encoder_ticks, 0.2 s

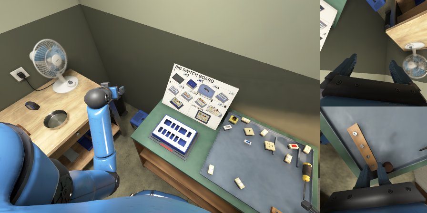R joints 75 7 91 0 -98 52, 184 -605 33, 0 0 -100, 80 -60 0, 24. L joints 17 6 133 0 -87 0, 542 359 319, 75 23 -62, -29 96 0, 94. Torso joints 737. Base. Camera 102 15 854, 58 13 -80, 21 -98 0
2902,2132,3084,2047,929,2640,24,2244,2112,3564,2048,1055,2047,94,737,0,0,2048

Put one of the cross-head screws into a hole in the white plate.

2901,2132,3080,2047,934,2640,24,2244,2112,3564,2048,1055,2047,94,737,0,0,2048
